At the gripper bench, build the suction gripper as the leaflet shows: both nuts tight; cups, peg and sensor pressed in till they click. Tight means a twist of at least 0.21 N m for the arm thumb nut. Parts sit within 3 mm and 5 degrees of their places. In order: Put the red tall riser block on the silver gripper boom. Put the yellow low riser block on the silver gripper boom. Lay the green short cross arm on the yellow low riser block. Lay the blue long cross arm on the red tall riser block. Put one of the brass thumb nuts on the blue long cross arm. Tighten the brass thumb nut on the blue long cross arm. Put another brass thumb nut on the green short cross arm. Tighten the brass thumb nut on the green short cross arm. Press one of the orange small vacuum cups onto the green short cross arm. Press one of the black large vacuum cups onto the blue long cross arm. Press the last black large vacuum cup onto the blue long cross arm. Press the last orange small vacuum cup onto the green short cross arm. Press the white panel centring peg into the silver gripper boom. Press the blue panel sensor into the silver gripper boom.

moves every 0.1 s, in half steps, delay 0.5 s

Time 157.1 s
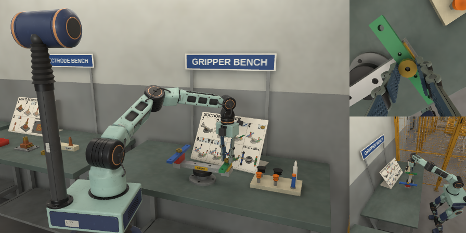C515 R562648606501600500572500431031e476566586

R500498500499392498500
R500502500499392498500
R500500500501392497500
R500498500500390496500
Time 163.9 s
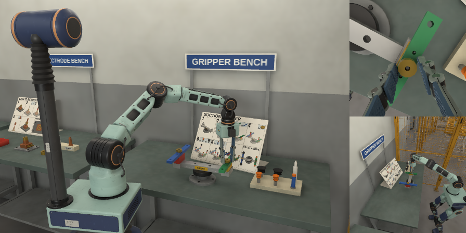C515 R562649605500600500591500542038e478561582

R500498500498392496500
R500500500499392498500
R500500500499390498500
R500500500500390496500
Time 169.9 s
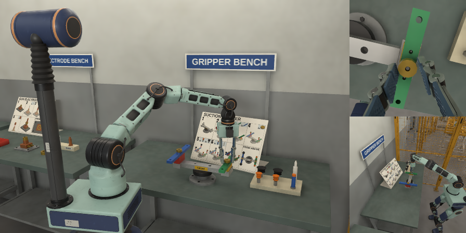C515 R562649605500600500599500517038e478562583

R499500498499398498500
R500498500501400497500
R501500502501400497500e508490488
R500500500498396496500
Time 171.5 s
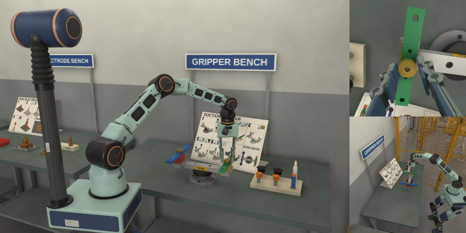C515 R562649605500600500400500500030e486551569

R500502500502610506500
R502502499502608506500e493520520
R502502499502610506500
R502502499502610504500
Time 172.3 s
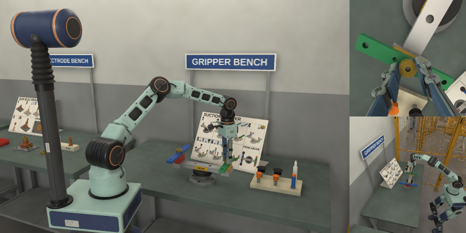C515 R562649605500600500479500598029e481556577

R501504497502608504500
R501504497500610504500
R501504497500610504500e494524517
R499504498500610504500
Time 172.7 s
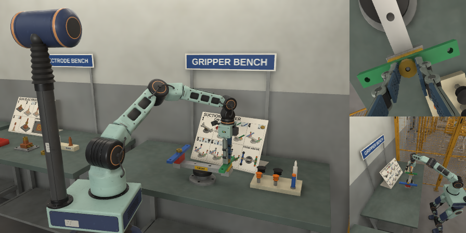C515 R562649605500600500559500581029e480559580

R499504498500610504500
R499504498500608506500
R499504498502602506500e499520509
R499504498502566504500
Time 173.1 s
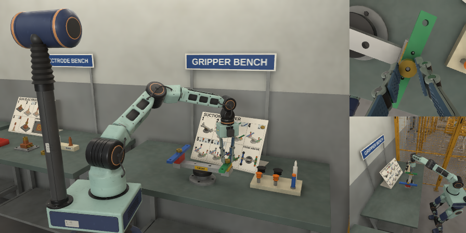C515 R562649606501600501599499510029e478562583

hold
hold
hold
R499502498501502502510
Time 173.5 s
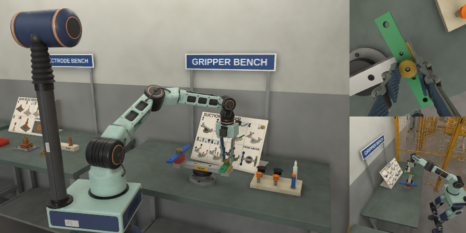C515 R562649606501600500575499434029e476566586

R499502498501492502509
R499502498500456500500
R500500500499420498500
R500500500499402498500
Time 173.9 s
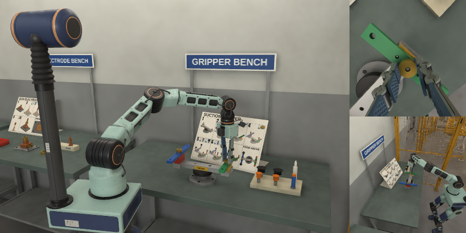C515 R562649606501600500554500416029e476568587

R500500500499400498500e505488491
R498500501501400497500
R498500501501400497500
R500498500498400496500
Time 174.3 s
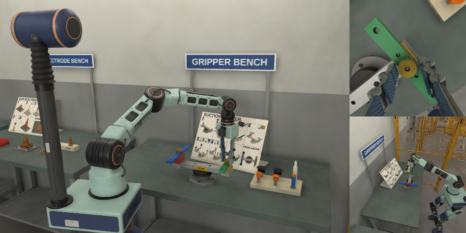C515 R562649605500600500572500430039e476567586

R502500499498406496482e503490492
R500500500499440498500
R500500500500484500500
R498500501501534502500
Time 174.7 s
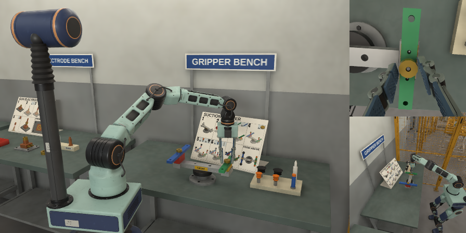C515 R562649605500600500600500499038e477564584

R498500501501574502500
R498500501502592504500
R499500498502596504500
R498500496501594502500e493518514
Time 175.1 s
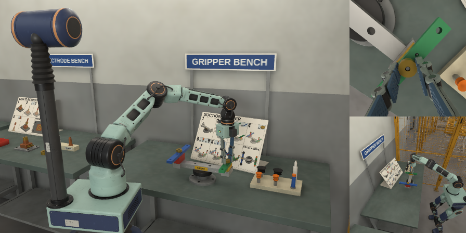C515 R562649605500600500585500552029e478561582

R499500498501586502500
R500500500501556502500
R500500500
hold
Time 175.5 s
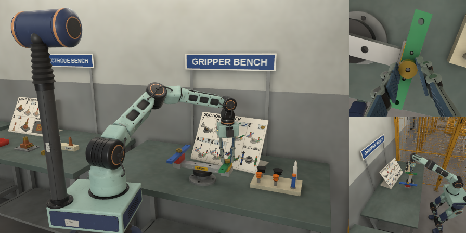C515 R562649606500600500600500502031e478563583

hold
R500500500500502500518
hold
hold
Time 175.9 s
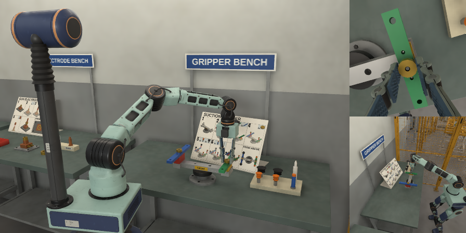C515 R562649605500600500589500454030e477565585

hold
hold
hold
hold
hold
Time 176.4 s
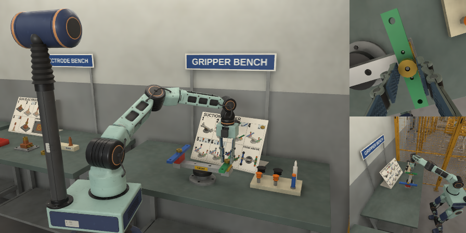C515 R562649605500600500589500454038e477566585

R500482500
R504464498500500500506
R516452491506500498500
R532452483512500493500
R554464474521498489500
R572480464527498487500e530478468
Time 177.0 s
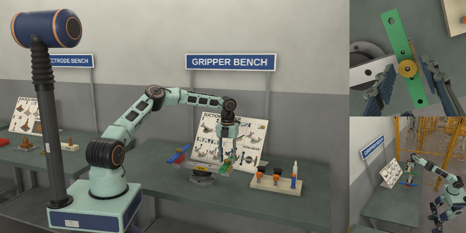C515 R562649605500600500588500453048e477566585

R581494461530498484500
R585502459532498483500
R583512460532498483500
R581520461534498482500
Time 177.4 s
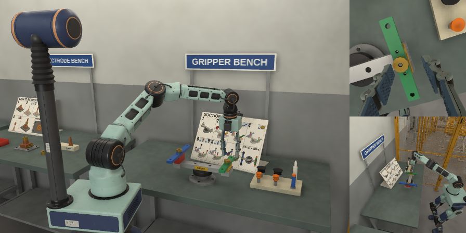C515 R567639603504600507589500454054e477560582

R576528465534498482500
R576534463534500482500e561522449
R574544464532500483500e565534448
R570546465530498484500e566546445
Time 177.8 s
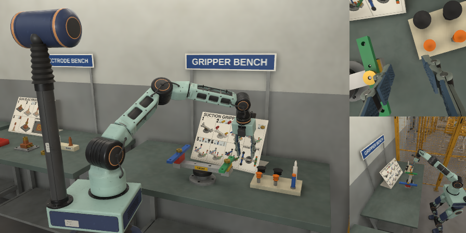C515 R584639594514594530590501456054e486556574

R562542471529498486500
R549536476523498488500
R533524485516500491500
R519514492511500495500
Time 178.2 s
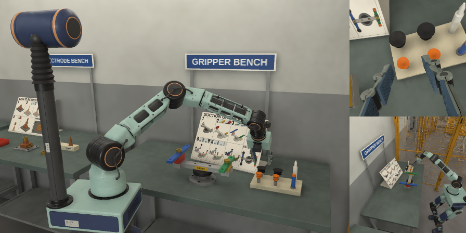C515 R601646586524581553590500457054e499558562

R507508497506500498500
hold
hold
hold
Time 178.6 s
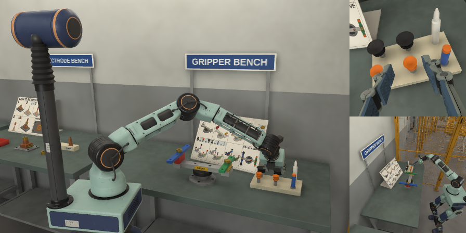C515 R613654580530568567591500459054e512569550

R499510509
R497520519500500500488
R497530525
R502536525
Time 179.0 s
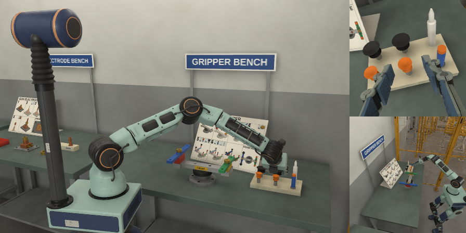C515 R614656580531565570591500459054e515572547

R508540525
R510540524
R509530518
R505518511
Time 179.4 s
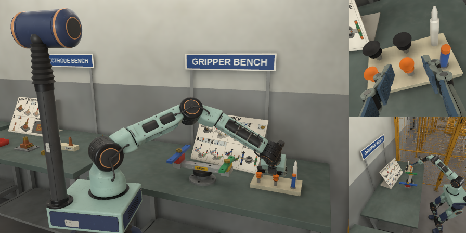C515 R614659582531564570591500459051e515573548

R502508506
hold
hold
R500500500500500500472
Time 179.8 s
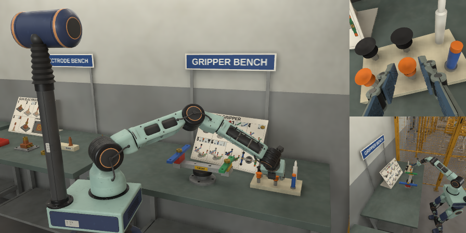C515 R616667588531565570591500459042e516579549

hold
hold
hold
hold
